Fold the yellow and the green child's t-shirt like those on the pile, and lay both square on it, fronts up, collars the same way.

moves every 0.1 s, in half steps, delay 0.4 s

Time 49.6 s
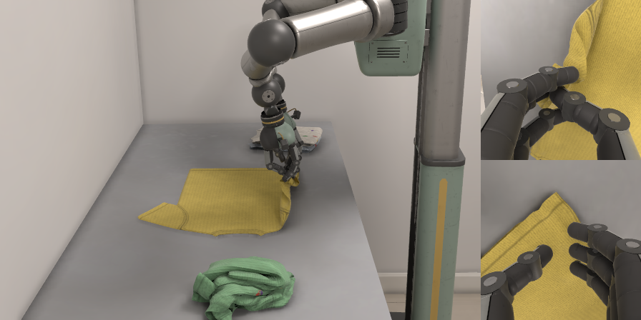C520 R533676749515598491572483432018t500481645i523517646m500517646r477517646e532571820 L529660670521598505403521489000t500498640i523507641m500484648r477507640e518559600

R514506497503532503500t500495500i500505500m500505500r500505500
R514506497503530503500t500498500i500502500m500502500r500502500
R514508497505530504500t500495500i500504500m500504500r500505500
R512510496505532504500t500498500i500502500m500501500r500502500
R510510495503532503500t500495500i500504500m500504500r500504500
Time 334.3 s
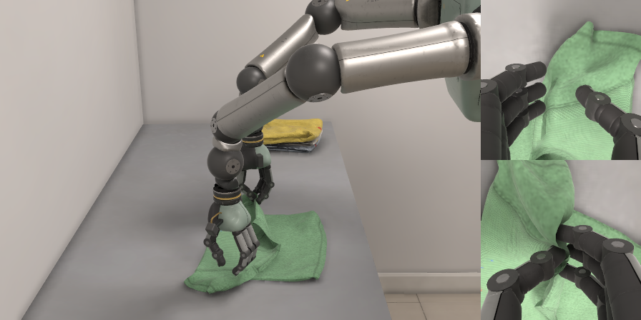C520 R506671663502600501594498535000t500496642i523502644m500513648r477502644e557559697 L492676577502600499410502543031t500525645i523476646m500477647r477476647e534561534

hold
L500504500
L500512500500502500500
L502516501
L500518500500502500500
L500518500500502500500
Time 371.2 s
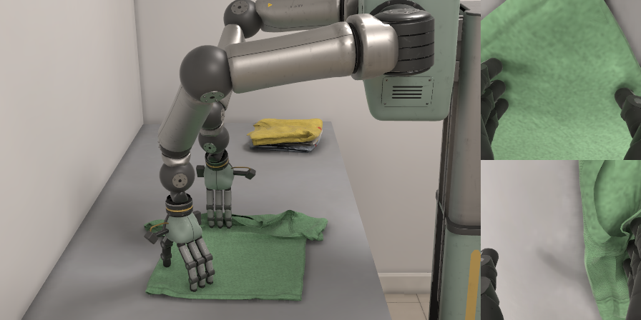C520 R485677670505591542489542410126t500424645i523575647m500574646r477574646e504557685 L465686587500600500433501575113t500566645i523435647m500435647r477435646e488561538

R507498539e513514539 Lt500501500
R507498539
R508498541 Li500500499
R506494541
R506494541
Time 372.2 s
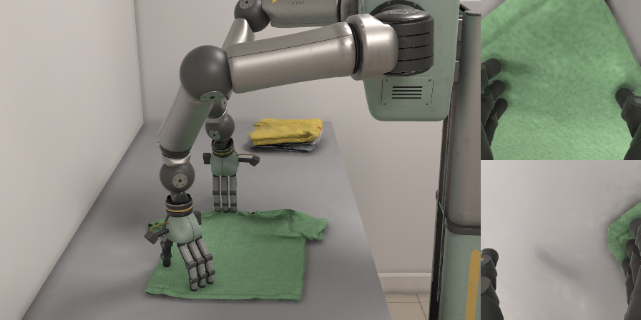C520 R488676692505591542489542410126t500424645i523574646m500574647r477574647e511556704 L465686587500600500433501575114t500567645i523435646m500435646r477435646e488561538

R505474526
R504476518r500501500 Li500501500
R503478514
R503480510 Lr500501499
R502484507
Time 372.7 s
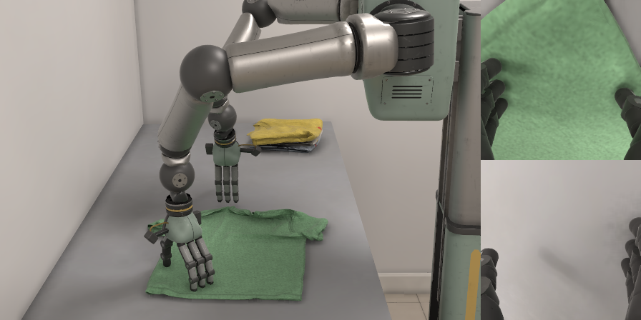C520 R489672702505591542489542410126t500424645i523574646m500574647r477573646e517553713 L465686587501600499433501575114t500566645i523435647m500435647r477435647e488561538

R501490503 Lm500500499
hold
Lr500499500
hold
R501498498
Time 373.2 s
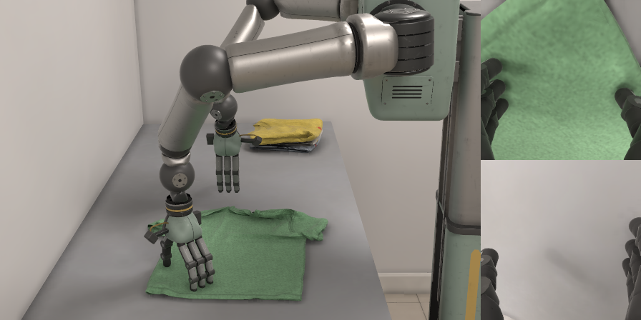C520 R490667705505591542489542410126t500424645i523574646m500574647r477574647e519550716 L465686587501600499433501575114t500566645i523435647m500435647r477436646e488561539

R495494492500498500500
R485488482500494500500
R476482474500492500500 Lr500500501
R470480467500490500500
R464480459500488500500 Lm500501501
R460480453500486500500 Lt500500501
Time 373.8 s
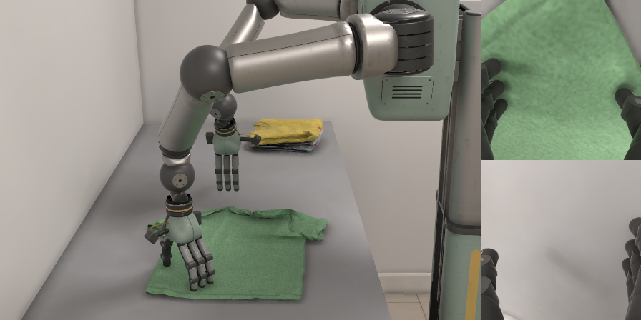C520 R489666704505591542490542410126t500424645i523574646m500574647r477574647e518550715 L465686587500600499433501575114t500566645i523435646m500435646r477435646e488561538

R458482452500486500500
R459486450500486500500e476492450 Lr500501500
R459490450499486502500
R458492448499484502500
R459496449500486500500
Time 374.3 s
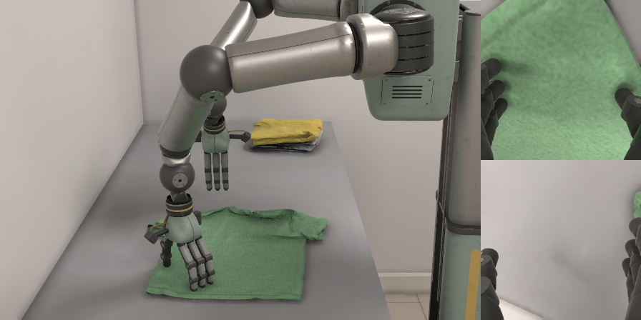C520 R478661694500591542500542409126t500424645i523574646m500574647r477574647e512548706 L465686587501600500433501575114t500567645i523435646m500435647r477435647e488561538

R461500449500486500500 Li500501501
R461504449500486500500
R461510449500486500500 Lt500500499
R461518449499484502500 Li500501500
R462524452499484502500
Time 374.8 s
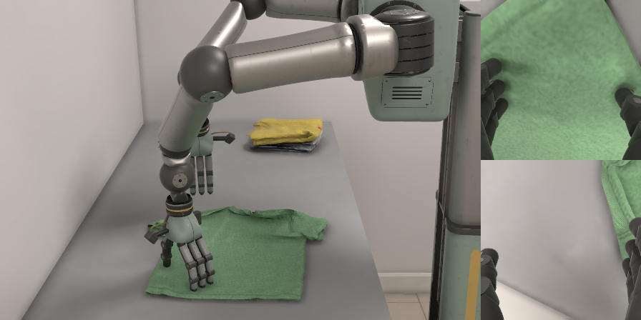C520 R466659680495591542512542410126t500424645i523574646m500574647r477574647e506548692 L465686587500600500433500575114t500567646i523435647m500435647r477435647e488561538

R466532460502486501500
R468538465500486500500 Lt500499500m500500499
R475544476499486502500
R481544487499488502500e503546480
R491540497499490502500e506548496
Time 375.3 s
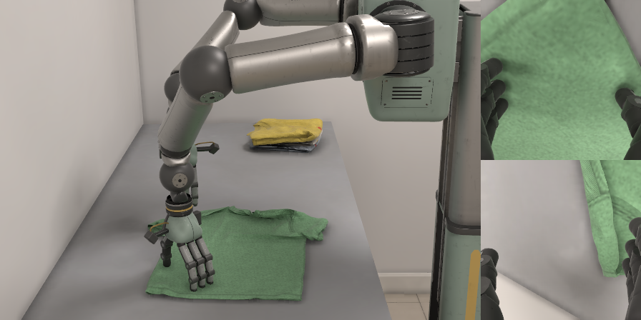C520 R455664667489591540525542413126t500424645i523574646m500574647r477574647e503555678 L465686587501600500433501575114t500567645i523435647m500436647r477435647e488561538

R497528503499492502500e505540504
R498514510
R497504514 Lm500500501
R494498517
R495498519
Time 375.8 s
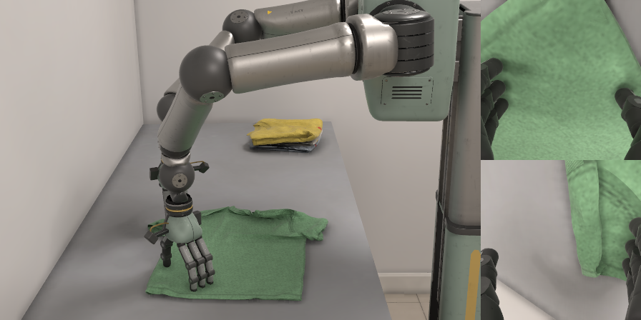C520 R449676662484591539534542416126t500424645i523574646m500574647r477574647e503565674 L465686587501600500433501575113t500566645i523436647m500435646r477435647e488561538

R493498525e502512511 Lt500500501
R490498528e506514517 Li500500499
R491498531e503512514
R489498530
R489498530 Li500500501
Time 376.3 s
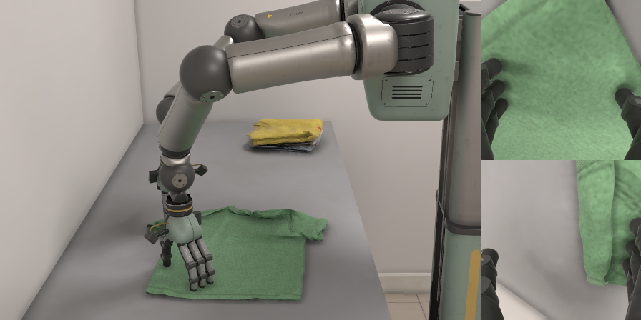C520 R447677667484591539535542416126t500424645i523574646m500574647r477574647e504567677 L465686587501600500433501575113t500566645i523435647m500435647r477435647e488561538

R489498530 Li500500501r500500499
R490498528
R490498528
R491498531e505516510 Lm500500499
R491498531e507516511 Lt500499500r500500501
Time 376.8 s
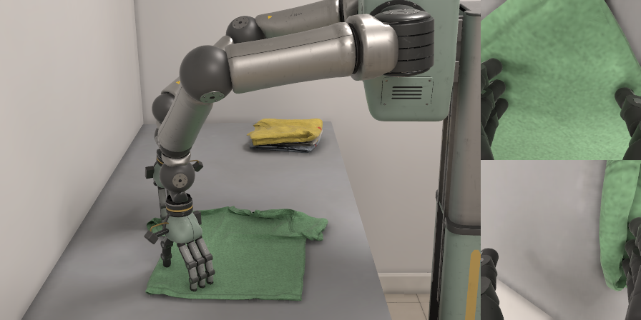C520 R444677675484591539535542416126t500424645i523574646m500574647r477574647e505568681 L465686587500600500433500575114t500567645i523435646m500435647r477435647e488561538

R491496531
R490494528 Lt500500499
R490492528 Lt500500499m500500501
R490490528
R490486526
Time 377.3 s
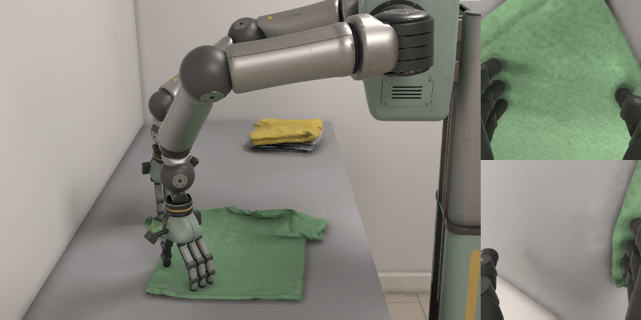C520 R441677683484591539535542416126t500424645i523574646m500574647r477574647e506569684 L465686587500600500433500575113t500566645i523435647m500435646r477435646e488561538

R491482524
R494476521
R496472518
R498474512
R500476506 Lt500500501
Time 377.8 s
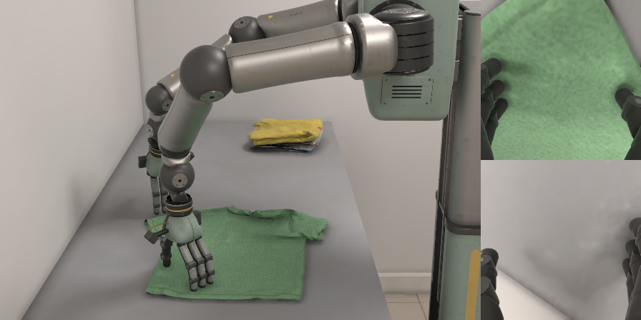C520 R437675691484591539535542416126t500424645i523574646m500574647r477574647e506568687 L465686587501600499433501575114t500566644i523435647m500435647r477435647e488561538

R500480504
R501484503 Lm500501500
R504492501
hold
hold
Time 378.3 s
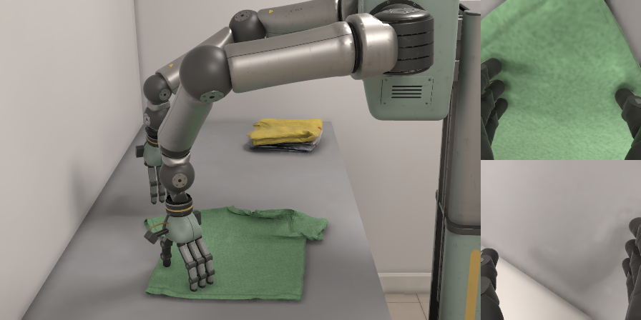C520 R436668695484591539535542416126t500424645i523574646m500574647r477574647e506564690 L465686587501600499433501575114t500567645i523435647m500435647r477435647e488561539

hold
R514494492500502500500
R526488486500506500500
R537484480500510500500
R548484475500512500500
R558482470500514500500 Lt500499500
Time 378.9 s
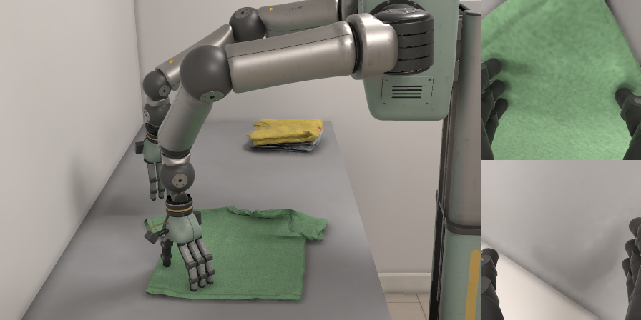C520 R436667695484591539534542416126t500424645i523574646m500574647r477574647e507563691 L465686587500600500433501575114t500567645i523435647m500435647r477435647e488561538

R566480465500514500500e501484509
R572480463500516500500e496474499
R572482463501516498500e493470489 Li500501500
R572484463501516498500e493466485
R571484465501518498500e492462480 Lr500500499
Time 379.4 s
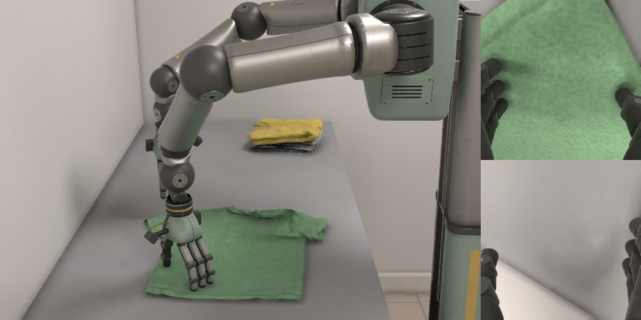C520 R448663688488591540525542413126t500424645i523574646m500574647r477574647e508559696 L465686587500600500433501575113t500566645i523435647m500435647r477435647e488561538

R571486465501518498500e492464476 Le500500504
R571490465501516498500e494474481
R573492465500516500500e495476479
R573496465500518500500e495480479 Lr500500501
R573498465499518497500e493480467
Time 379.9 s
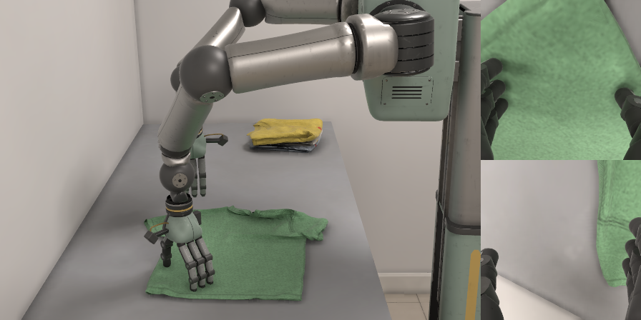C520 R467659678494591542512542410126t500424645i523574646m500574647r477574647e507549693 L465686587501600500433501575113t500566645i523435647m500435647r477435646e488561539

R574500468501518498500e493488472
R572504467500516500500e495502479
R574512468500516500500e494508476
R573518472501516498500e493508474
R571524475501516498500e493520478 Lm500500499
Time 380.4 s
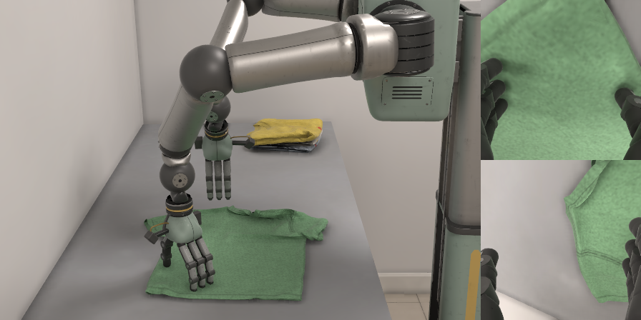C520 R486658668501591542498542409126t500424645i523574646m500574647r477574647e505543687 L465686587500600500433501575113t500566645i523435647m500435647r477435647e488561539

R565534480500516500500e495536485 Lt500500499i500500499
R559544484500516500500e494544487 Li500499500
R548548492498514499500e495546490 Li500499500
R532546499498512499500 Li500500501m500500501
R520540503500510500500 Lt500500501
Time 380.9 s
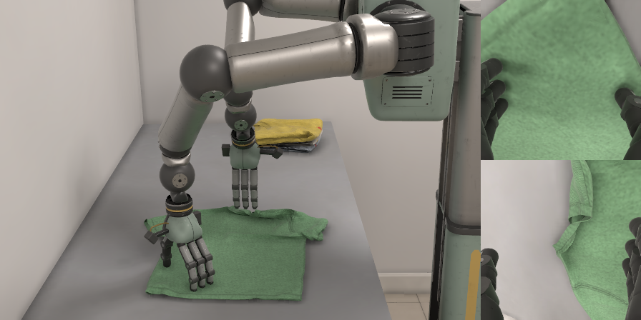C520 R506663660507591542484542411126t500424645i523574646m500574647r477574647e503548681 L465686587501600500433501575113t500566645i523436646m500436646r477435647e488561539

R513530505500508500500
R508518507 Li500501500
R506506513
R506498517 Lr500500499
R509498522e505506526
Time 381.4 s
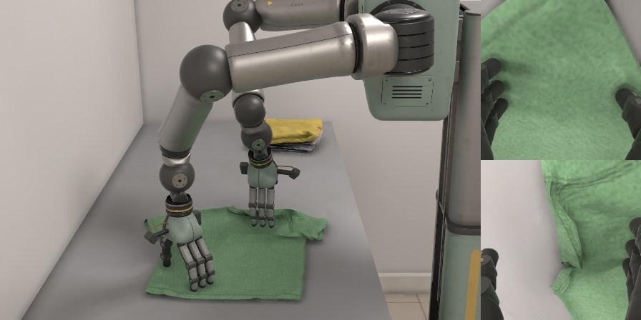C520 R515675658512591541474542413126t500424645i523574646m500574647r477574647e503558679 L465686587501600499433501575114t500567644i523435647m500435646r477435647e488561539

R509500527e507506533
R512500532 Lt500499500
R513498535
R513498535 Lr500500501
R511498534
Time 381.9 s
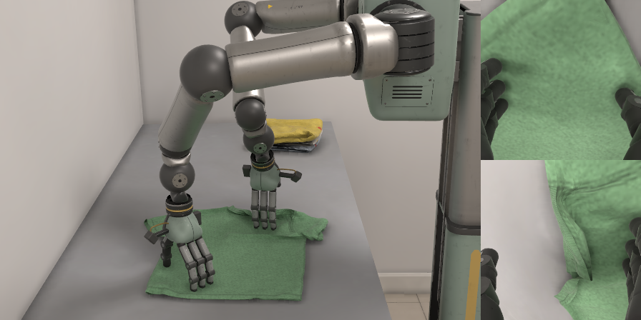C520 R517677663513591540473542413126t500424645i523574646m500574647r477574647e505559685 L465686587500600500433501575114t500567645i523435646m500435647r477435646e488561539

R512498532
R512500532
R512500532
R512498532
R513498535
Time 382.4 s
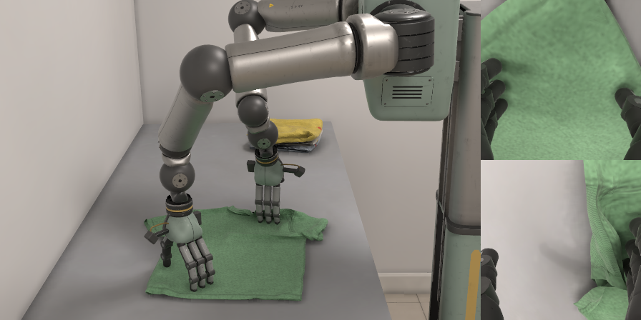C520 R520677672513591540473542413126t500424645i523574646m500574647r477574647e507558694 L465686587500600500433501575114t500566645i523435646m500435647r477435647e488561539

R513498535
R512496532
R512496532 Li500501501
R512496532e521506540
R512492532e524502545
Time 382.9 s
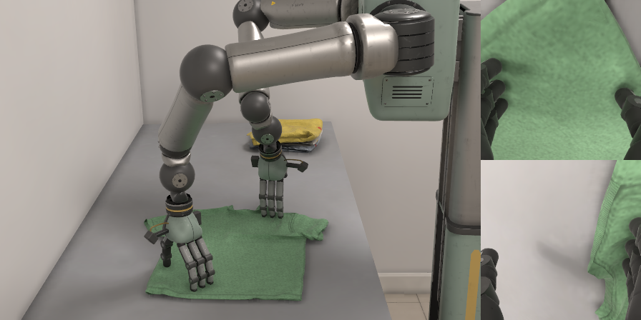C520 R523677682513591540473542413126t500424645i523574646m500574647r477574647e510557702 L465686587501600500433501575114t500566645i523435646m500435647r477435647e488561539

R513490533
R512488530500500500500 Li500502500
R511484528
R508478524
R508474520
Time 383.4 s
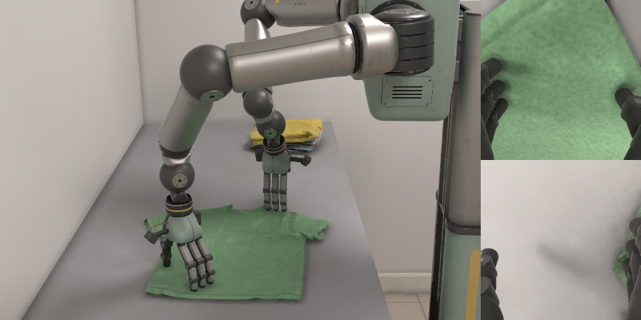C520 R526676691513591540473542413126t500424645i523574646m500574647r477574647e516556712 L465686587501600499433501575114t500566645i523435647m500435647r477435647e488561539

R505474515 Li500501500
R505476508 Lt500500501
R504480506
R503484503
hold
